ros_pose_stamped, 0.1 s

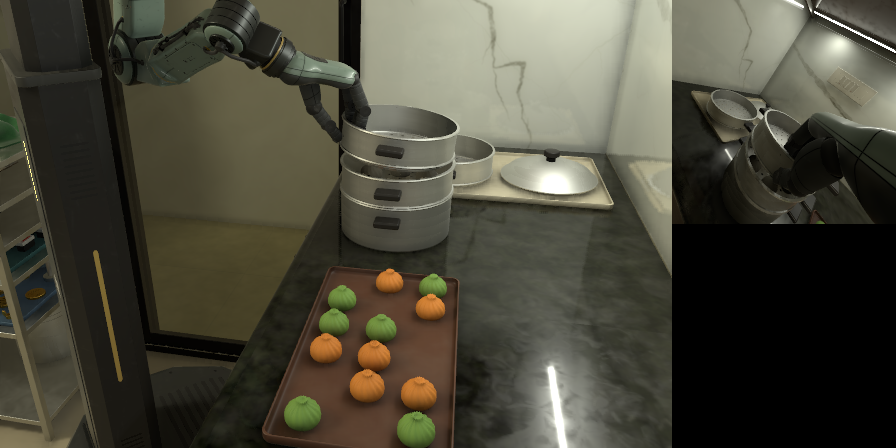R 300 -241 1007, 26 -5 -96, 92 -28 26, 0, tips 20 47 149, 28 68 150, 6 63 149, -16 66 146. Base. Camera -247 -1131 1336, 46 77 -44, 86 -52 0
pose: {position: {x: 0.2996, y: -0.2408, z: 1.0074}, orientation: {x: 0.794, y: 0.593, z: 0.088, w: 0.100}}
gripper: {position: 0.0000}
thumb: {thumb_x: 0.0203, thumb_y: 0.0467, thumb_z: 0.1487}
index: {index_x: 0.0278, index_y: 0.0677, index_z: 0.1505}
middle: {middle_x: 0.0058, middle_y: 0.0633, middle_z: 0.1492}
ring: {ring_x: -0.0157, ring_y: 0.0664, ring_z: 0.1457}
base: {forward: 0.0000, left: 0.0000, turn_left: 0.000}

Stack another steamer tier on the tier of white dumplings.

pose: {position: {x: 0.2988, y: -0.2403, z: 1.0013}, orientation: {x: 0.792, y: 0.595, z: 0.087, w: 0.101}}
thumb: {thumb_x: 0.0213, thumb_y: 0.0737, thumb_z: 0.1377}
index: {index_x: 0.0265, index_y: 0.0496, index_z: 0.1433}
middle: {middle_x: 0.0054, middle_y: 0.0583, middle_z: 0.1468}
ring: {ring_x: -0.0151, ring_y: 0.0606, ring_z: 0.1432}
